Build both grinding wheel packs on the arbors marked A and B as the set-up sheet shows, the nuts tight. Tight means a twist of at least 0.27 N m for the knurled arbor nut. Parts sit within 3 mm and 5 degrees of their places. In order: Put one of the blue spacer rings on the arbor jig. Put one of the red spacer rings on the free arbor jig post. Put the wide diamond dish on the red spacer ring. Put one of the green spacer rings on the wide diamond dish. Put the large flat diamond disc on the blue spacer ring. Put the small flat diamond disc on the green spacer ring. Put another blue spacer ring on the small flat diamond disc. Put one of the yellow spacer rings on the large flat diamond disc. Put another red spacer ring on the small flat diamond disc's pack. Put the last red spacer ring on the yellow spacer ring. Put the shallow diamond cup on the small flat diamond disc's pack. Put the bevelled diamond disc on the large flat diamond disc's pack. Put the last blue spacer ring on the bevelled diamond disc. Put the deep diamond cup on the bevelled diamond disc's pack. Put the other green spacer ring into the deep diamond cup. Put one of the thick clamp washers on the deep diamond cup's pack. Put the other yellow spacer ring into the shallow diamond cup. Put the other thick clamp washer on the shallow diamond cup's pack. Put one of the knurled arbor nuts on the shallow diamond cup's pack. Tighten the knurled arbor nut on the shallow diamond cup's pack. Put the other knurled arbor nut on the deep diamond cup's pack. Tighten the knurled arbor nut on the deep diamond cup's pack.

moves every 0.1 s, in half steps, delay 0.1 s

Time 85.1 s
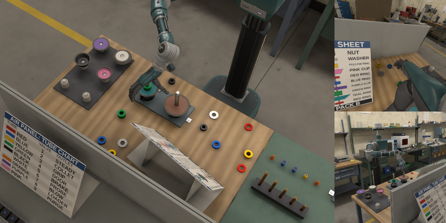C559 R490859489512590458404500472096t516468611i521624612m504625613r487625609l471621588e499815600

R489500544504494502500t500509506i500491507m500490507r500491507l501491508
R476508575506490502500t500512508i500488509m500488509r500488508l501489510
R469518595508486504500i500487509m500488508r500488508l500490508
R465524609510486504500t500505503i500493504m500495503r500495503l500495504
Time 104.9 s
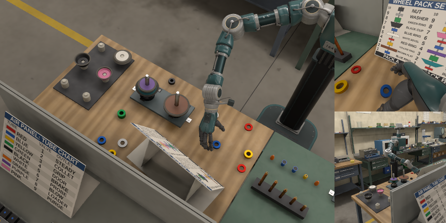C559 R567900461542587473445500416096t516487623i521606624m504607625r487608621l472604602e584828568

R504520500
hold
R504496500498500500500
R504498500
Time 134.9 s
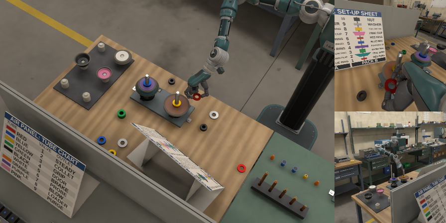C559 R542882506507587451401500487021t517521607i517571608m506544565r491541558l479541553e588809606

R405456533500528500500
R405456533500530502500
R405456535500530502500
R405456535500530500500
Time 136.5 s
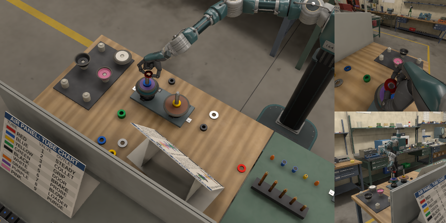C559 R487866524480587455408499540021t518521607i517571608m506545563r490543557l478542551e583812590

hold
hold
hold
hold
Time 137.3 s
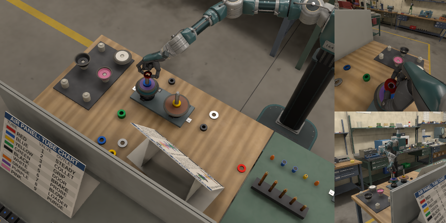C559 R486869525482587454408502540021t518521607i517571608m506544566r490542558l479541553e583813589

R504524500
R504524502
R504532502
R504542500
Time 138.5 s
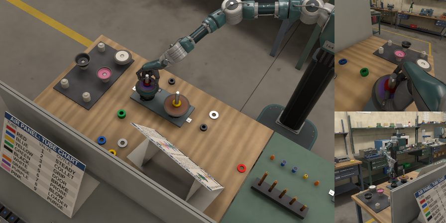C559 R485883525482587454408502540021t518522607i517571607m506544566r490542559l479541553e583819584

Rt500505498i501493499l500501498
Rt500503499i501497499r500500499l500500499
Rt500500501i500499500m500499501r500499501l500499501
Rt500499500i500501500
Rt500498500i500502500
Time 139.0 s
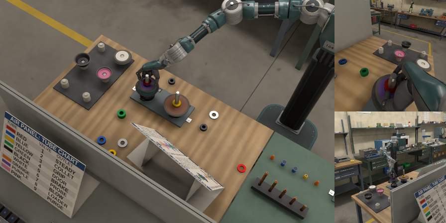C559 R485883525482587454408502540021t518521607i517571607m506544565r490542558l478541553e583819584

Rt499497499i499503500m500500501
Rt499497500i499503500
Rt498493503i499507503m500500504r500500502l501500502
Rt498495503i499506503m500500506r500498503l500500503
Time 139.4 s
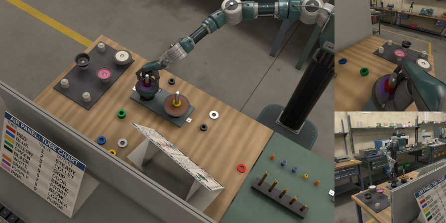C559 R485884525482587454408502540026t518518607i516575607m506544566r490541558l478540553e583819584

Rm500500506r500497504l500500503
Rm500500504r500498503l500500503
R504484500r500500502
R506464500m500500502r500500502l500500502
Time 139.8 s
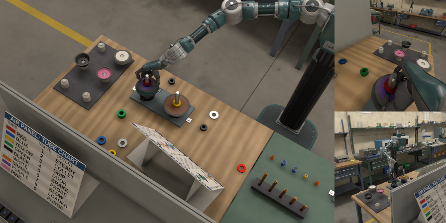C559 R485883525482587454408502540033t516513609i516580610m506544572r490539563l478540557e583819584

R508434500m500500502r500500502
R512408498m500500502r500500502e497464520
R530402495500498500500r500501502l501499501
R560422490500496500500
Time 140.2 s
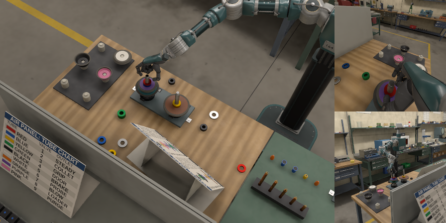C559 R486870524482587454408502540033t516513609i516580610m506544575r490539565l478540558e583815588

R589458485500494500500m500500499
R605494481500494500500
R611520479500492500500
R613534477500492500500
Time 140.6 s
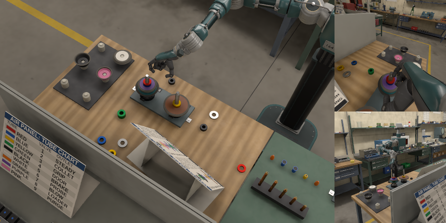C559 R503863521483587454407502537033t516513609i516580610m506544574r490540566l479539559e585809599

R613534477500492500500
R613534477500492500500
R611534475500492500500
R609534469500492498500
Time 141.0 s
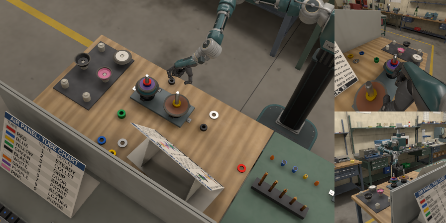C559 R525870517485587453405501532033t516513609i516580610m506544574r490540566l479539559e588808606

R605534463498492500500
R603534457498492500500
R600534449500492500500e489522470
R596534441500492500500e485528456
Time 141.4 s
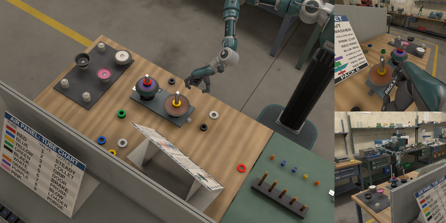C559 R546877509488587452404501527033t516513609i516580610m506544574r490540566l479539559e588810605

R590532433500492500500e484532443
R586534429500492500500
R578532422500492500500
R575534416500492500500
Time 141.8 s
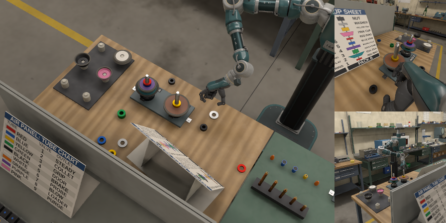C559 R563883496490587451402501522033t516513609i516580610m506544574r490540566l479539559e585816594

R567532410500492500500
R561530406500492500500
R555528404500492500500e507540404
R553528402500494502500
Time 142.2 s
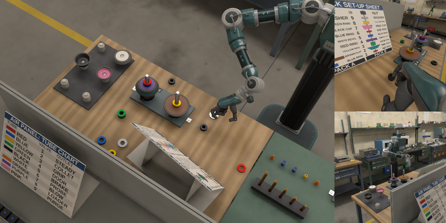C559 R576890478493587451401501516033t516513609i516580610m506544574r490540566l479539559e584827577

R549526399500494502500
R549528399500494500500
R547528399500494500500e531530405
R549528399498494500500e537526405
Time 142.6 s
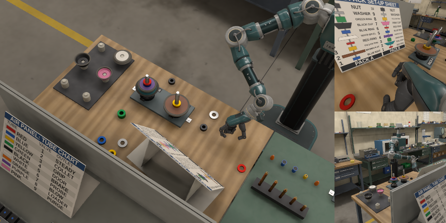C559 R585896457495587451401501512033t516513609i516580610m506544574r490540566l479539559e588835557

R549526401498492502500e541522409
R545524407e547520415
R538522423500494502500
R528520447
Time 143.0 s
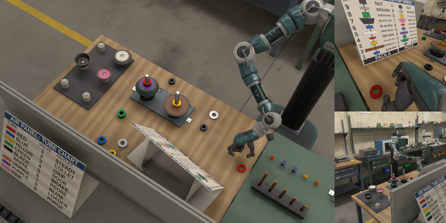C559 R594902438496587450400500508033t516513609i516580610m506544574r490540566l479539559e596840538

R517514473
R506506490
hold
hold
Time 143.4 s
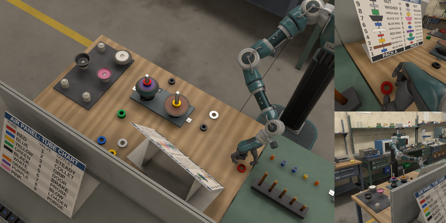C559 R597904432497587450400500506033t516513609i516580610m506544574r490540566l479539559e601842531

hold
R504498500
R504500500t500501500
R500512492t499503500i500497499r500501499
R496526484t500501498i500499498r500501500
R498534484t500502500i500498500
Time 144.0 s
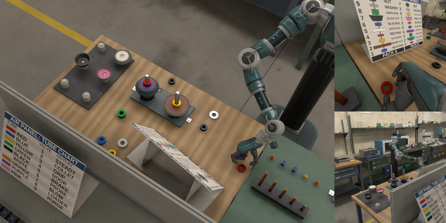C559 R597905432497587450400500507032t516514609i515579610m506544574r490540566l479539559e601842531

R500534490t500504499i500496499m500500497r500500498l500500498
R502528498t500500499i500501500m500500501r499500500l500500501
R502520500m500500501l500500501
Rr500500501
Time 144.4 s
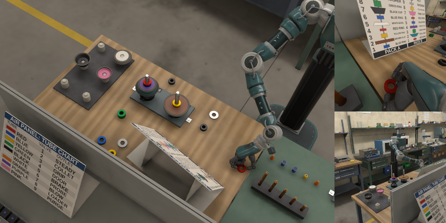C559 R596912429497587450400500507027t515517608i516576609m506544573r490540565l479539558e605845529

R502504500t500498501
hold
Rt500497501
hold
Rt500503499i500496499
Rt500504499
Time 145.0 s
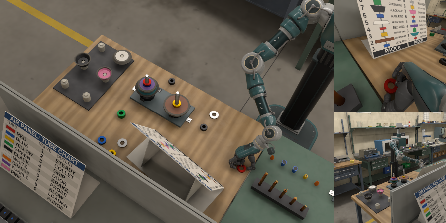C559 R596913429497587450400500506030t516516607i516578609m506544574r490541566l479539560e605846528

hold
Rt500505500i501495500
Ri501495500
Ri501495500
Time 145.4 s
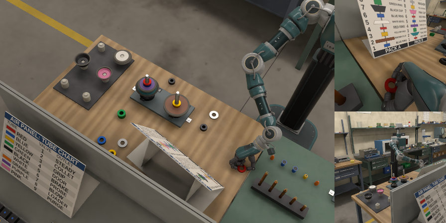C559 R596913429497587450400500506024t517519606i516574608m506544574r490540566l479539560e606846528

Rt499500500i500499500
Rt499502499i500497498m500500498r500500498l500500498
Rt500505498i501494497m500500497r500500497
Rt500506499m500500497l501500497
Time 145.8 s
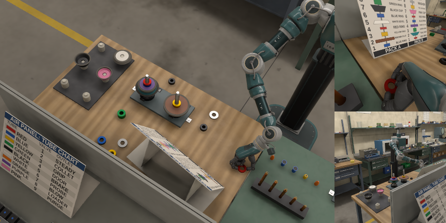C559 R596913429497587450400500506022t517520606i517571607m506544573r490540565l479539559e606846528

R498490506t500507498i501493498m500500497r500500497e492490502
R492472512m500500497r500500497l501501497e480482509
R475454525500504500500m500500497e467476525
R457448547500506500500t500504499i501494499m500500497r500500497l500500498e457476545
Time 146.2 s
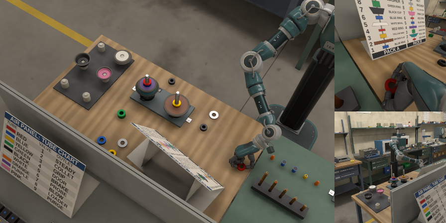C559 R595910430497587450400500507021t517522606i517571607m506544569r490540561l479540555e604844529

R438446564500508500500t499502500i500496500m500500497l500500498e450472560
R432448570500510500500m500500497r500501498e450468566
R432448570500510500500t500503499i501495498m500501498l500501498e456468567
R432448570500510500500i501495498r499501499e460466569
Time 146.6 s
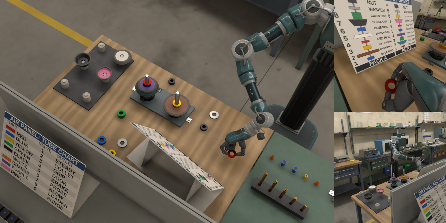C559 R582900443494587450401500513021t517522607i517572608m506544566r491541559l479540553e594839540

R430446570500510500500t500502499r499501499l500501500e464466569
R430448570500510500500m500500501r499501500e468464569
R432448570500510500500l500500501e474466569
R432448572500510500500e478464567
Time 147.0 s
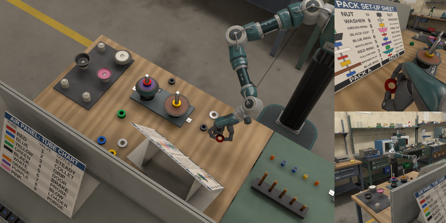C559 R567890457490587451402500520021t517522606i517571608m506545565r490542558l478541553e587832554

R432448572500510500500e480460567
R430448570500510500500
R430448570500510500500
R432448570502508500500
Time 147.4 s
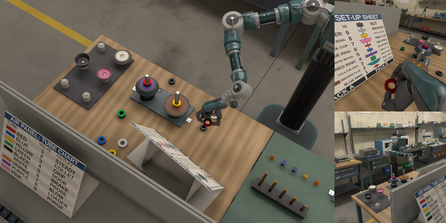C559 R553880471487587452404501526021t517522606i517571608m506545566r490542558l478541553e583824568

R432446572500510500500
R430446572500510502500
R430448572500510502500
R432448572502510500500e502468550
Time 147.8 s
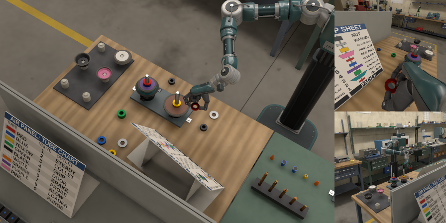C559 R538869485484587453405500533021t517522606i517571608m506545566r490542558l478541553e582818580

R434456568500510500500e503468542
R438468564500510500500
R452494551
R475516527
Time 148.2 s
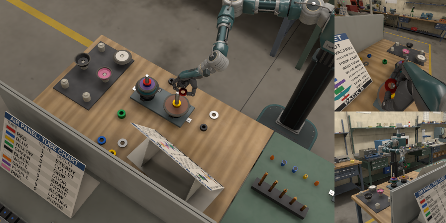C559 R525862498481587454408500539021t517522606i517571608m506545566r490542558l478541553e583812589

R496528508
R504516500
hold
hold
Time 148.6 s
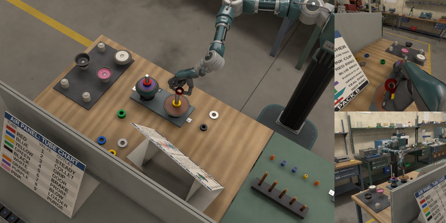C559 R522866500481587454408500539021t517522606i517571608m506545566r490542558l478541553e583813591

hold
R496510502496502500500
R490522504494502500500
R492530504
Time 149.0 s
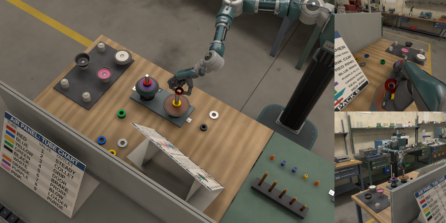C559 R522867501480586453408501540021t517522606i517571608m506545566r490542558l478541553e583813591

R500530502
R504532500
R504536500
R502554500
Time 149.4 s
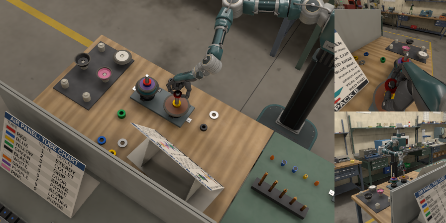C559 R521873501480586452408502540021t517522606i517571608m506545566r490542558l478541553e583815590

R504568500
R504568500
R502552500
R502532500
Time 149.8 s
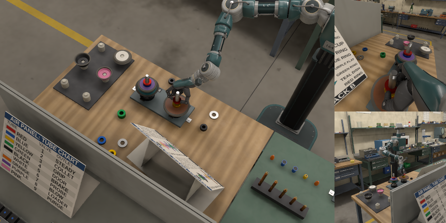C559 R521886501481586452408502540021t517522606i517571608m506545566r490542558l478541553e584819588

R504518500
R504508500
hold
Rt500503499
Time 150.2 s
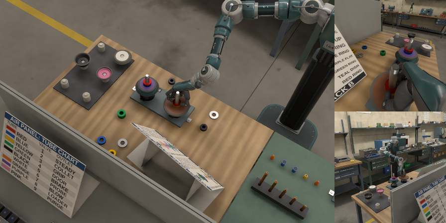C559 R521890501480585452408501540021t517522606i517571608m506545566r490542558l478541553e584821587

Rm500500499
Rt500504499i500494499r500500499l500500499
Rt500502499i500497499
Rt500499500i501500500m500500501r500500501l500500501
Ri500501500m500500501r500500501l500500501
Rt500498500i500501500
Rt499497500i499502500
Rt499497500i500503500
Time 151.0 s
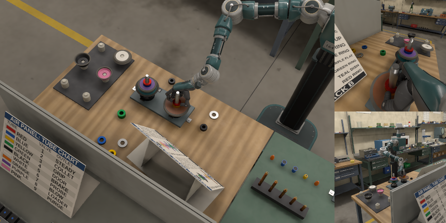C559 R521890501481586452408502540023t517520606i517573608m506545566r490542559l478541553e584821586

Rt499494503i499507502m500499503r500500502l501499502
R502496502t499495503m500499505r500500503l501498503
Ri499504502m500500506r500501503l500500503
Rm500500505r500500502l500500503
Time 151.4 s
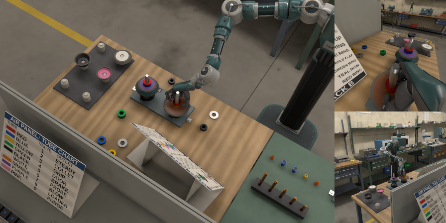C559 R521890501481586452408502540031t516515609i516579609m506544569r490542561l478540555e584821586

R502486500r500500502e498490500
R502464500m500500503e496480504
R502432498m500500503r500500502l501500501
R504406498
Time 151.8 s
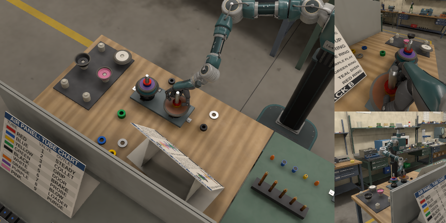C559 R521888501480586452408502540033t515513609i516580610m506544574r490542563l478540558e583819587

R506392498r500499501
R504392500500498500500r500499501l500499501
R504410500m500500499
R502438502r500499501
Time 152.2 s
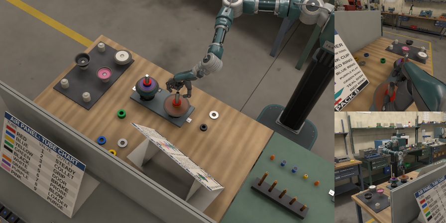C559 R521868501480585452408501540033t515513609i516580610m506544576r490541565l479540559e583814591

R504466500
R502484502
hold
hold
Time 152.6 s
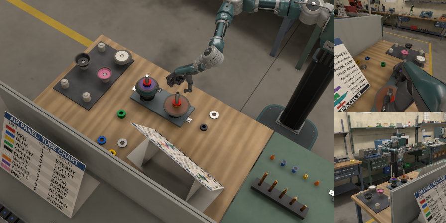C559 R521860501481585452408502539033t515513609i516580610m506544575r490540566l478539560e583812592

hold
hold
B501497499
B502493497
B503488495
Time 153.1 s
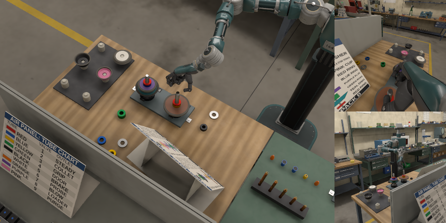C559 R520859501481585452408501540033t515513609i516580610m506544575r490540566l478539560e583812592

B505483493
B506478491
B508474489
B509470487
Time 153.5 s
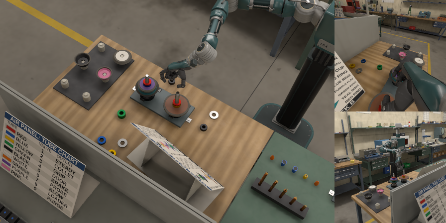C559 R512860508480586452409501542033t515513609i516580610m506544575r490540566l478539560e578812596

B510466485
B510462483
B511458482
B513455481
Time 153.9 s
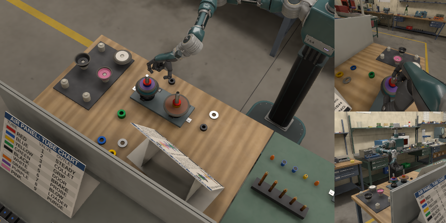C559 R496860520478586453411501545033t515513609i516580610m506544575r490540566l478539560e566812606

B514453480
B514451478
R504498498 B514449478
B514447477
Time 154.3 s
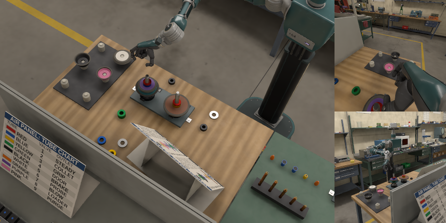C559 R476860539475586455414501550033t515513609i516580610m506544575r490540566l478539560e551812620

B514447477
B515447477
B515447477
B515447478
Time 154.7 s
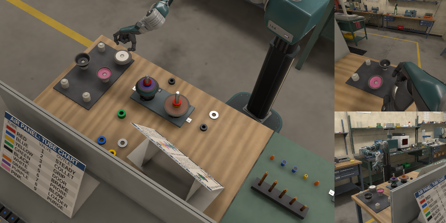C559 R454860561472585456417502556033t515513609i516580610m506544575r490540566l478539560e534812637

B514448478
B514450479
B513453479
B513455480
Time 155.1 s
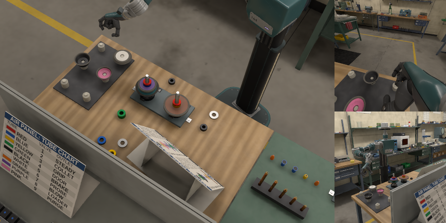C559 R434860584470585458421502561033t515513609i516580610m506544575r490540566l478539560e519812655

B512458482
B511461483
B510465485
B509469486
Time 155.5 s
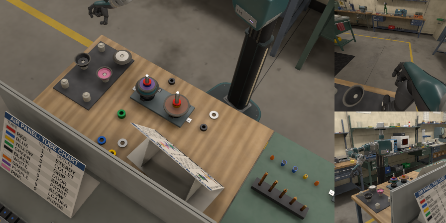C559 R420860603468585460424502565033t515513609i516580610m506544575r490540566l478539560e507812670

B507473489
B506478490
B505483493
B504488494
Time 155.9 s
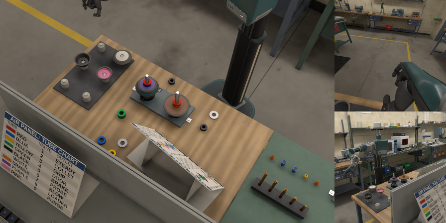C559 R411860615466585461426502567033t515513609i516580610m506544575r490540566l478539560e500812680

B502492497
hold
hold
hold
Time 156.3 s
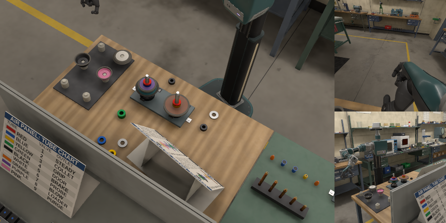C559 R409860618466585461426502568033t515513609i516580610m506544575r490540566l478539560e498812684

hold
hold
R509502480504498498500
R515506456506494494500
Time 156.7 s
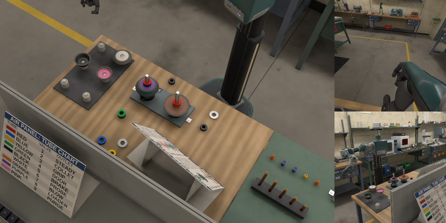C559 R409860618466586461426501568033t515513609i516580610m506544575r490540566l478539560e498812684

R524516425512490490500
R531528407516488487500
R535538393518486487500
R535540391518486487500e467520413
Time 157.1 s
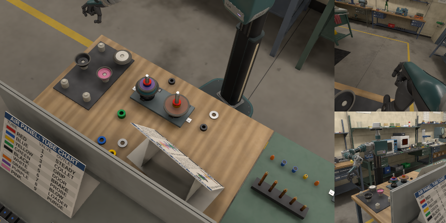C559 R414864603475591467422501562033t515513609i516580610m506544575r490540566l478539560e493815675

R535540391520486487500
R537540393520486487500
R537542391520486489500
R537542391520486489500
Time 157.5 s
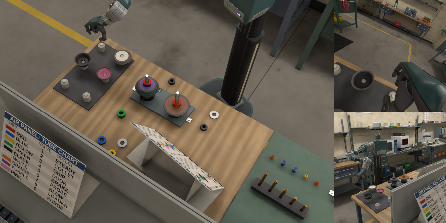C559 R421873582487597478416501554033t515513609i516580610m506544575r490540566l478539560e487819656

R537540391520484489500e494516386
R537540393520484489500e500510380
R535538395520486491500e510510378
R533536403518488493500e518512380
